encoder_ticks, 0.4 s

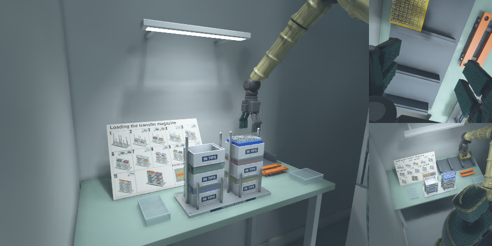R joints 145 38 -15 96 -31 -41 -77, 659 -640 197, -1 0 -100, -91 42 0, 85. Torso joints 768. Base. Camera 216 389 423, 65 -74 -18, -75 -66 0
3694,2481,1877,3143,1693,1578,1171,85,768,0,0,2048

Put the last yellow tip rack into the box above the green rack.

3589,2548,1921,3004,1692,1557,1107,85,768,0,0,2048
